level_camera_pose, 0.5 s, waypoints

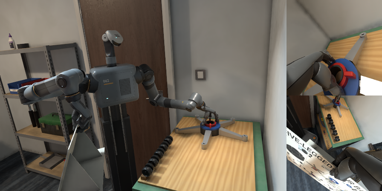R -331 360 828, -49 87 -8, 85 50 15, 0, tips 17 40 123, 24 53 124, 6 53 124, -14 43 56. L 413 637 1349, 0 100 0, -95 0 -33, 96, tips 17 13 121, 29 -107 123, 6 -107 124, -13 -40 67. Base. Camera 1545, -3 28 96, 99 10 0
R417590457451587492585550515000t500500500i500500500m500500500r500500500 L603659587500600500405500467096t500500500i500500500m500500500r500500500 B500500500

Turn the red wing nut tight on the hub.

R417590457451586492585550515000t508539477i498473484m500485491 Lt500494502i499507502m500503500
